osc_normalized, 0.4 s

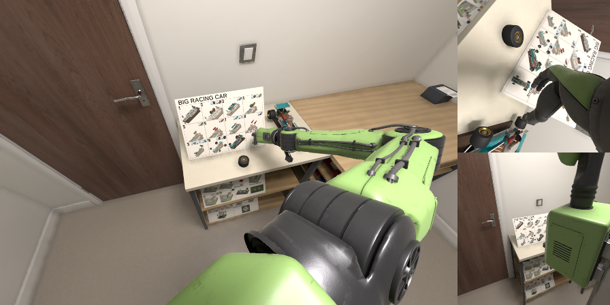R 438 -537 130, 39 -74 -54, 77 59 -26, 66, tips 15 6 124, 24 87 126, 7 87 125, -10 40 66. Base. Head -38 52. Camera 109 -47 712, 48 -38 -79, -61 -79 0

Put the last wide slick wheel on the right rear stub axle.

[0.046, 0.480, 0.004, 0.279, -0.031, 0.344, -0.38, 0.000, 0.000, 0.000, 0.000, 0.000, 0.000, 0.000, 0.000, 0.000, 0.000, 0.000, 0.000, 0.000, 0.000, 0.000, 0.000, 0.000]
